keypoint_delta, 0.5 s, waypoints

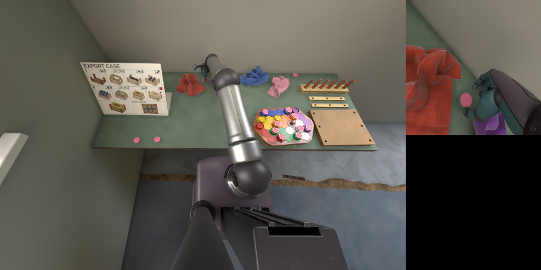R 9 749 817, 0 100 0, -28 0 96, 31, tips 15 15 125, 15 78 126, 6 43 74, -10 40 66, -21 39 60. Base. Camera 797, 0 91 41, 100 0 0

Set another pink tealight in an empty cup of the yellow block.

R505530499500500499496498507t500500500i500500500m501500500r500500500l500500500 B500500500
